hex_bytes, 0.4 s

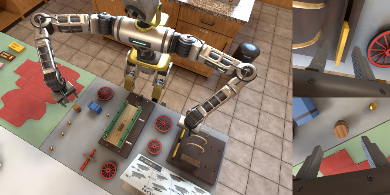R -416 833 425, 0 100 0, -68 0 -74, 70. L 238 894 273, 0 100 0, -89 0 45, 40. Base. Camera 953, 2 88 48, 100 -2 0

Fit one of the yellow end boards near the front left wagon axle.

8008008008008008005E27FD7F588B800800800A1D800800800
